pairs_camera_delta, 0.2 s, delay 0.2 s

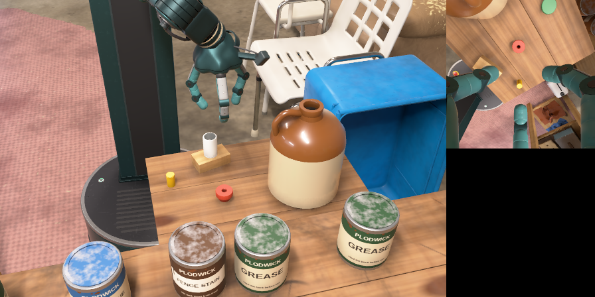R -5 -89 995, 6 79 61, -78 42 -47, 60, tips 0 -38 153, 33 19 153, -33 19 153. Camera 1521, -2 -77 -64

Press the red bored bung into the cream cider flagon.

position x=+1 y=+12 z=+10 grip=+1 thumb thumb_x=+0 thumb_y=-1 thumb_z=+0 index index_x=+1 index_y=+0 index_z=+0 middle middle_x=-1 middle_y=+0 middle_z=+0
